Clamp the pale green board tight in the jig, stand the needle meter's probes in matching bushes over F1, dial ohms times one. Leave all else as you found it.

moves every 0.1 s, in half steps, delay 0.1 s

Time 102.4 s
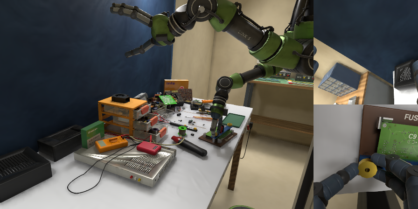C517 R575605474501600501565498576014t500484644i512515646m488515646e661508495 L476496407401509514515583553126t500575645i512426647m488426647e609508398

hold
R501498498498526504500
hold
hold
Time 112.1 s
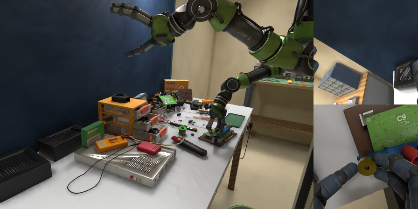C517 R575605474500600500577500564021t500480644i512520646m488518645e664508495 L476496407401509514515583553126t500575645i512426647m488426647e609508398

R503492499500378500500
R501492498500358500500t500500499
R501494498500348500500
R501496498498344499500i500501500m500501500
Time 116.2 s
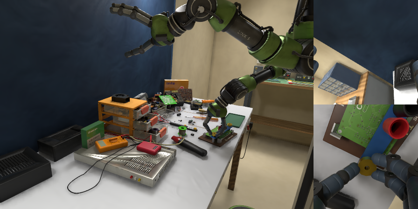C517 R574605474500600500597500476014t500484644i512516645m488513645e663508496 L476496408401509514515583553126t500575645i512426647m488426647e609508398

R504498502500626500500i500486495
R504498502500644500500t500518492i500487495
R503498503502652501500t500518493m500489496
R504498502502654501500t500517493
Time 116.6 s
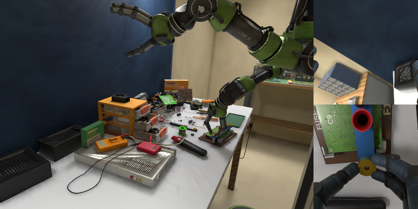C517 R575605474500600499567499425014t500484644i512516646m488513645e657507493 L476496407401509514515583553126t500575645i512426647m488426647e609508398

R504498502502656501500
R504498500503656499500
R504498500501656498500
R505498498501654498500
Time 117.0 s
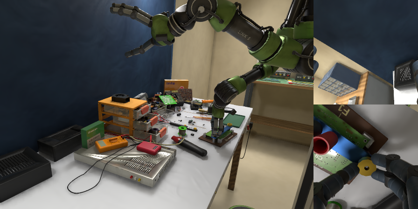C517 R575605474499600499479499402014t500483644i512516646m488514645e641505486 L476496408401509514515583553126t500575645i512426647m488426647e609508398

R503498497501654498500
R503498497499654497500
R503498497499654497500
R502498496499654497500
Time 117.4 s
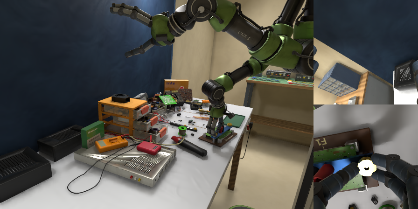C517 R575605474498600500414499449014t500483644i512516645m488514645e631502486 L476496408401509514515583553126t500575645i512426647m488426647e609508398

R502498496498654499500
R500498496498656499500
R500498496498656499500
R500498496496656498500
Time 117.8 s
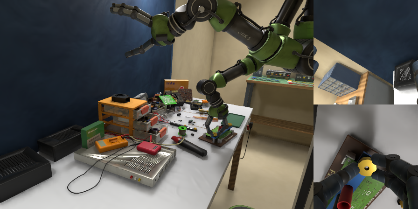C517 R576605474499600501404498529014t500484644i512516645m488514645e631502490 L476496407401509514515583553126t500575645i512426647m488426647e609508398

R497498497496654500500
R497498497497654501500i500488496
R497498497497656501500
R496498498497656501500
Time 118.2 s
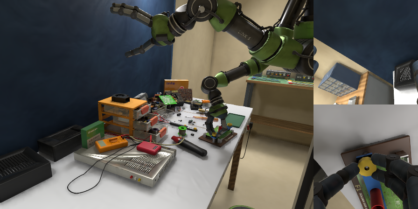C517 R576605473500600502457499590014t500484644i512516646m488514645e642506494 L476496407401509514515583553126t500575645i512426647m488426647e609508398

R496498498497656503500
R496498500497656503500
R496498500498652504500t500516494m500489496
R497498501498642504500
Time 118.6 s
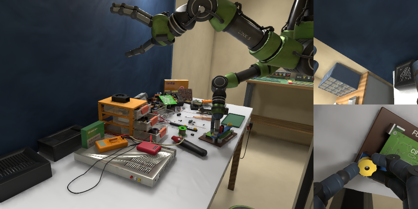C517 R575605473501600501538499593014t500484644i512516646m488514645e657507495 L476496407401509514515583553126t500575645i512426647m488426647e609508398

R497498501498626504500
R497498501498588506500t500515494
hold
R499498502498520504500
